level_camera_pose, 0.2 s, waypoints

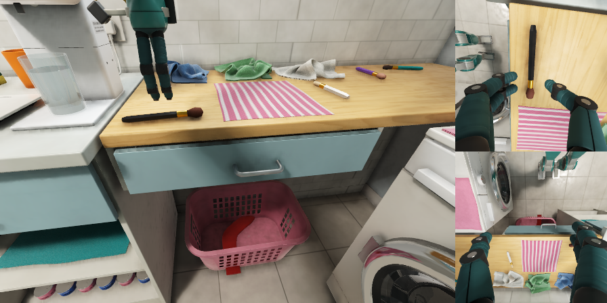R 207 -106 204, 0 100 0, -98 0 -19, 126, tips 0 -75 146, 12 74 147, -12 74 147. L -125 111 379, 0 100 1, -19 -1 98, 44, tips 0 31 145, 12 -30 146, -12 -30 146. Base. Head -11 35. Camera 1061, 0 57 82, 100 0 0
R552473301500600500402500481126t500500500i500500500m500500500 L469528345500600501481499598044t500500500i500500500m500500500 B500500500 E500500

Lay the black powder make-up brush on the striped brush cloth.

L469528345500600501481499598043t500498500i500502500m500502500
